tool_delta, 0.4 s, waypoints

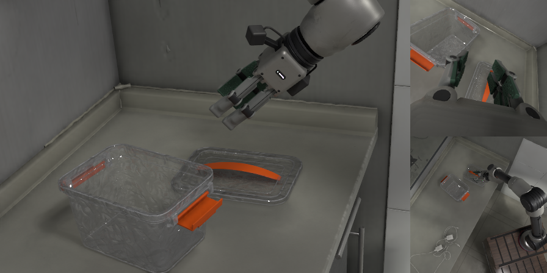R 8 472 1026, -73 64 22, 22 -8 97, 54. Camera 1477, -3 46 89, 100 7 0

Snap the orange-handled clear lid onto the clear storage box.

R445586592487491508500
